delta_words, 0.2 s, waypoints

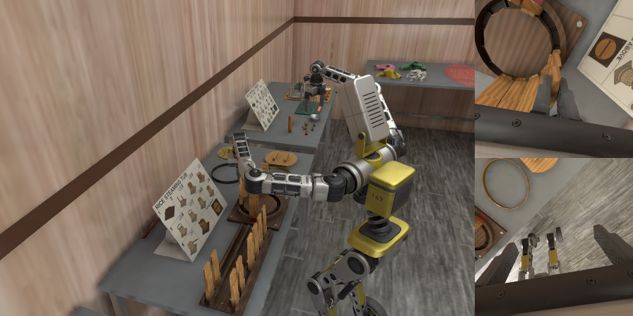R 381 715 1773, 0 100 0, 77 0 64, 110. L -22 935 1442, 0 100 0, -99 0 12, 10. Base. Camera 1117, -2 50 87, 100 4 0

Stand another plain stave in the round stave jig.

R right 1 L down 16 ccw 1 close 10 B499500500
